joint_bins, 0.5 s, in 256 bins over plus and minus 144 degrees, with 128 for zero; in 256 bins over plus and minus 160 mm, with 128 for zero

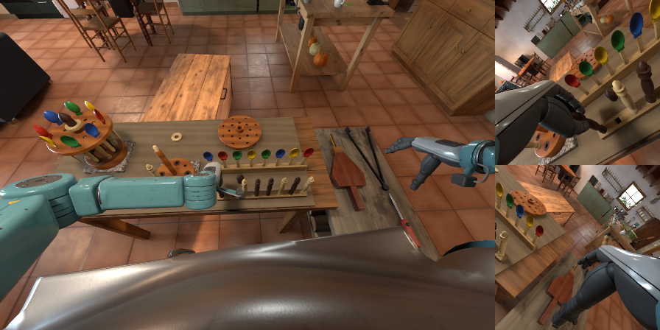R joints -37 45 50 130 62 -73 2, 295 -469 266, 0 0 -100, 100 0 0, 96, tips 15 -12 123, 21 106 124, 4 106 125. L joints 55 27 -95 119 13 -91 95, 368 58 142, 0 0 -100, -100 -1 0, 14, tips 16 -32 125, 22 -61 126, 4 -61 126. Torso joints 420. Base. Camera 103 -9 682, 52 -7 -85, -13 -99 0

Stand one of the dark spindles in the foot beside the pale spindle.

128 128 128 128 128 128 128 255 128 128 128 128 128 128 128 128 128 129 128 129 130 129 126 127 0 129 117 123 127 135 125 128 130 126 128 128 128 128
